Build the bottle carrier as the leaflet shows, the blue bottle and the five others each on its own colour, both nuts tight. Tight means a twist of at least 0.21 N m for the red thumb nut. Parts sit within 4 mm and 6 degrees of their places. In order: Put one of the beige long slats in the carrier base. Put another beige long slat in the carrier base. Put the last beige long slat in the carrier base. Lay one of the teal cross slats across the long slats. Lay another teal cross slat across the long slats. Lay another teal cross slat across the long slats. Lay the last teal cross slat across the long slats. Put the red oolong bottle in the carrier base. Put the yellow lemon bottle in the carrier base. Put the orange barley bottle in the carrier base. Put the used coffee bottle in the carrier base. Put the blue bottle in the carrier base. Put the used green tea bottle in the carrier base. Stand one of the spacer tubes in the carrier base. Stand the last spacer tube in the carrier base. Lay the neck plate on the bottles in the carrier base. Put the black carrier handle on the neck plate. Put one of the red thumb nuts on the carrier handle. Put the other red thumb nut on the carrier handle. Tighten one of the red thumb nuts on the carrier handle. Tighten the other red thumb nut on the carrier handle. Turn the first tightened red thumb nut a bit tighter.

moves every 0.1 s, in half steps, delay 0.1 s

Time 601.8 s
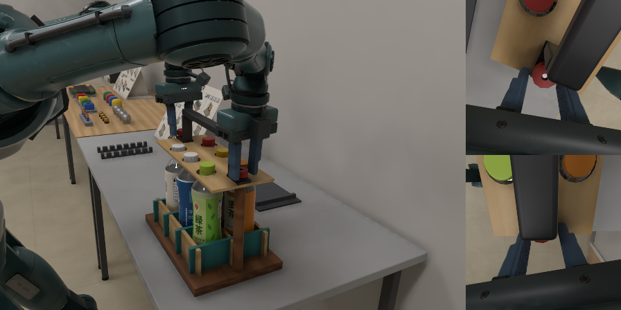C519 R509569420494600504561500579036e495498347 L471568489505600496437500422036e411499537

R503500504500428500500 L499500494500426500500
R502500502500472500500 L500500498500472500500
R500500500
hold
hold
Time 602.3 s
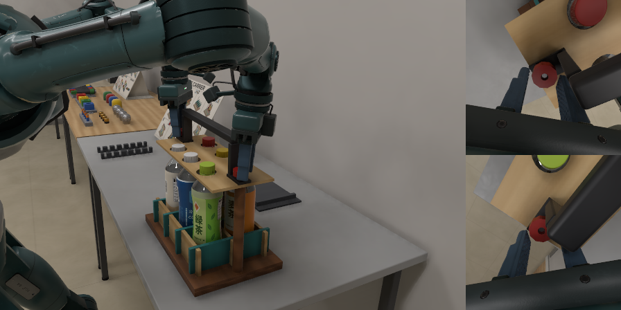C519 R510569421493600501522500597036e496499349 L471568488507600499476500403036e411498537

hold
R500500500500498500489 L500500500500498500489
R500500500500504500500 L500500500500504500500
R499502496500546500500 L500500502500546500500
R497502494500592500500 L503500504500592500500
R495502495500616500500e492486487 L505500505500616500500e501514504
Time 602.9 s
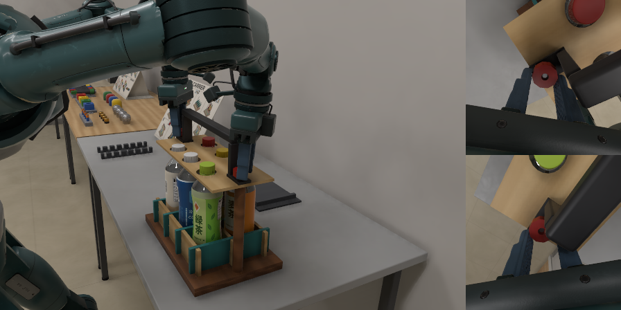C519 R510569421493600503542500591029e495498347 L471568488506600497456500410029e411500537

R495500495500620500500 L505500505500620500500
R493500497500622500500 L507500503500622500500
R491500497500622500500 L507500503500622500500
R492500499500622500500e494480501 L508500501500622500500e515512493
R494500501500606500510e495478507 L508500501500606500510e515506491
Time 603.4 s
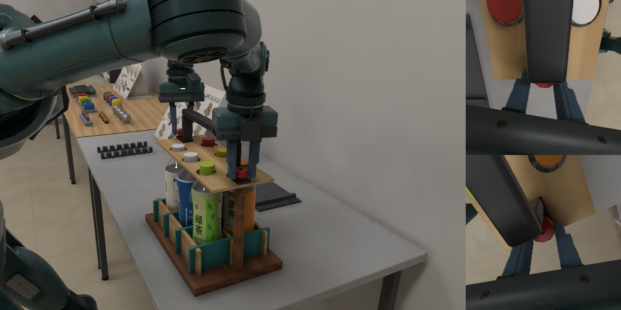C519 R508569419499600506600500506029e494494345 L473568489501600493400501496029e412504537

R498500500500526500507 L502500500500526500507
R504500499500438500500 L496500501500438500500
R508500501500390500500 L492500499500390500500
R508500501500380500500e507514505 L492500499500380500500e487482504
R507500503500380500500e508510511 L493500497500378500500e490478500
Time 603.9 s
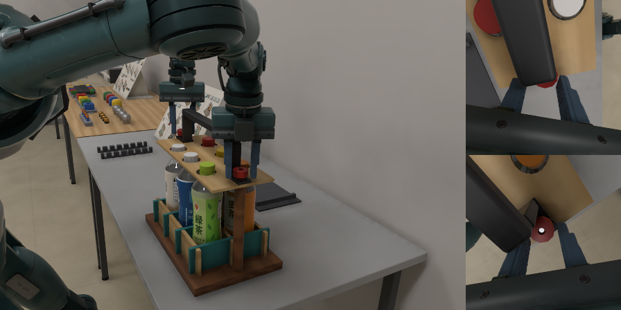C519 R508569420498600506597500526036e494496345 L472568489502600494403500476036e411502538

R507500505500380500500 L493500495500380500500
R505502505500378500500 L495500493500380500500
R503500506500386500489e507506517 L497500492500388500489
R501500504500426500500 L499500496500424500500
R500500502500476500500 L498500498500476500500
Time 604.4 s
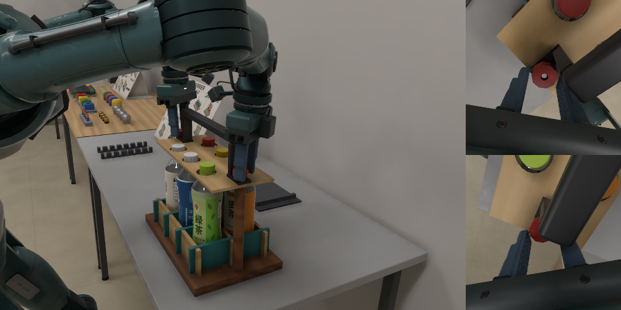C519 R510569421493600502527500596029e496498349 L471568488507600498471500404030e411498537

R500500498500540500500 L500500502500542500500
R497500494500592500500 L501500506500592500500e495512507
R495500495500618500500 L503500506500616500500
R495500495500622500500 L505500505500622502500
R493500497500622500500e492484491 L505500505500622502500e506514499
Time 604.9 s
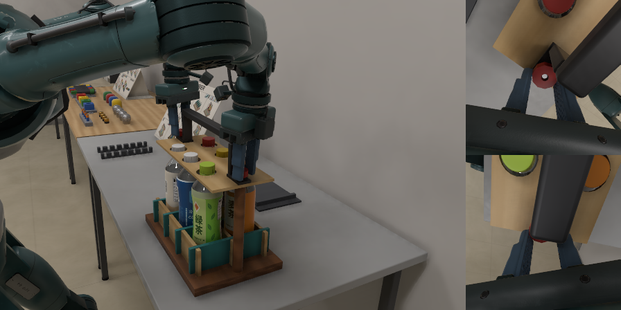C519 R509569420495600505576500565029e495497346 L472568489505600495423501436029e411501538

R491500497500622500500 L507500503500622500500
R492498499500620500500 L507500503500622500500
R492498501500606500510e495482505 L506500501500606500510
R498498500500526500507e499492504 L502500502500526500507
R504498499500438500500 L496500501498438500500
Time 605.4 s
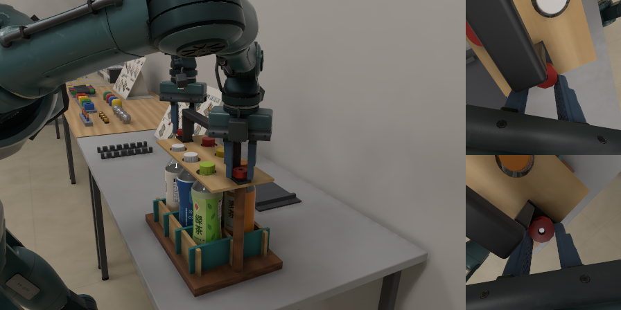C519 R507569420502600506596500473034e493493345 L473568489499600494404501529039e413504537

R508500499500390502500 L492500499500390500500e487482504
R508502501498380500500 L491500497500380500500e488480502
R507500503500380500500 L493498497500378500500e492480499
R505500505500378500500 L493500497500378500500
R505502505500378500500e509510517 L495500495500380500500
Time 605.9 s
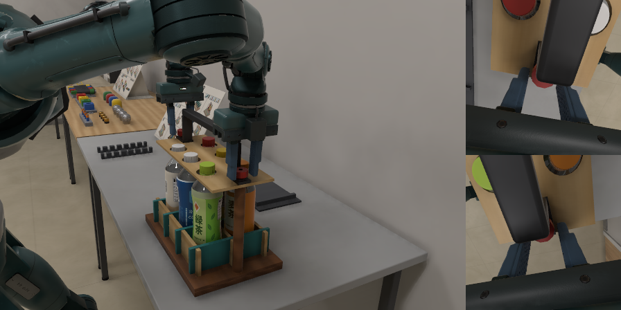C519 R509569420495600505577501564036e495498346 L471568489504600495423500437036e411500538

R505500507500388500489 L497500492500388500489
R503500506500426500500 L499500494500426500500
R500500502500476500500 L500500498500476500500
R500500498500540500500 L500500502500540500500
R497500494500592500500e492488487 L503500504500592500500e497512505
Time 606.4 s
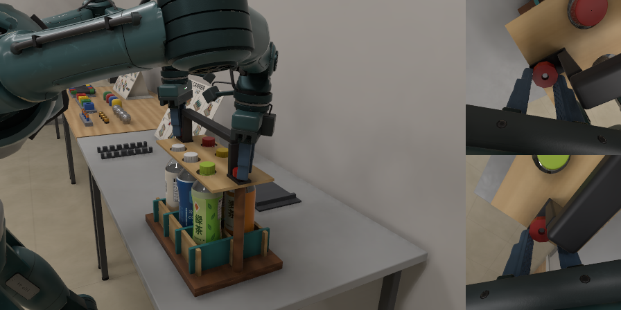C519 R510569421493600501525501597028e496499348 L471568488507600498473500404028e411498537

R495500495500618500500 L505500505500618500500
R493500495500622500500 L505500505500622500500
R493500497500622500500e492484489 L507500503500622500500
R491500497500622500500 L507500503500622500500
R492500499500620500500 L508500501500622500500
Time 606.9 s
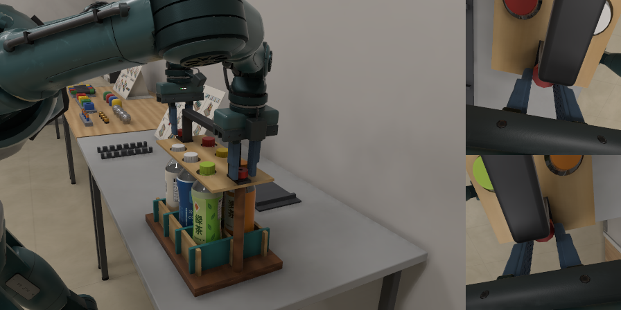C519 R508569419498600506596501526028e494495345 L472568489502600494403500475028e412503538

R494500501500606500510e494482503 L506500499500606500508e515508493
R498500500500526500508 L502500500500524500500
R504500499500438500500 L496500501500436500500
R508500501500390500500 L492500501500390500500
R508500501500380500500e507514503 L492500499500382500500e486482502
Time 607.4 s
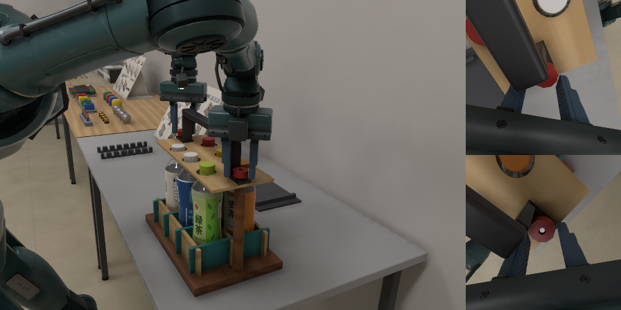C519 R508569419499600506600500505036e494495345 L473568489500600494400500496036e412503538

R507500503500380500500e506510509 L493500497500380500500e492476499
R505500505500380500500 L495500495500380500500
R505500505500380500500 L495500493500380500500
R505500505500386500489e507506517 L497500492500386500490
R503500504500424500500 L497500496500424498500
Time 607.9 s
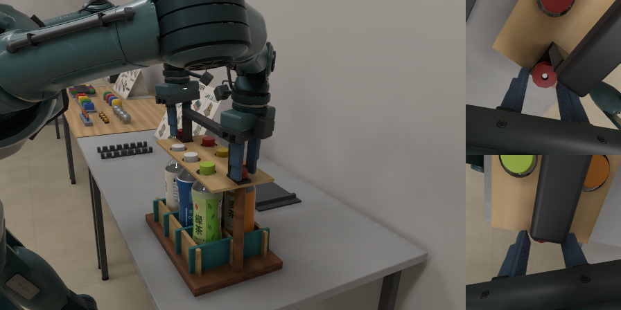C519 R510569420494600503543500590036e496498348 L471568488506600497455500411036e411498537

R500500502500476500500 L498500498500476500500
R498500498500542500500 L500500502500542500500
R497500494500592500500 L501500506500592502500e499510504
R495500495500616500500 L503500506500618500500
R493500495500620500500 L505500505500622500500
